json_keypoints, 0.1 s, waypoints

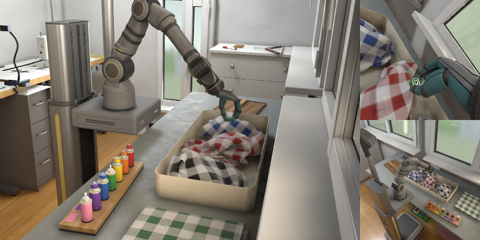R 528 -67 164, 5 2 -100, 93 36 5, 13, tips 13 25 105, 20 52 105, 6 50 105. Base. Camera 724 -1328 580, -27 91 -32, 95 30 2
{"arm": {"points": [521.6, -69.3, 283.6, 512.1, -73.3, 162.8, 543.1, -61.3, 164.6], "thumb": [13.5, 25.3, 104.8], "index": [19.8, 52.4, 105.2], "middle": [5.8, 49.9, 105.3]}, "base": [0.0, 0.0, 0.000]}

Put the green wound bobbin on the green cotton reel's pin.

{"arm": {"points": [485.4, -174.2, 283.2, 481.1, -174.9, 162.8, 502.0, -171.6, 163.9], "thumb": [14.8, 34.5, 102.6], "index": [18.9, 47.7, 104.2], "middle": [5.7, 45.9, 103.6]}, "base": [0.0, 0.1, 0.000]}
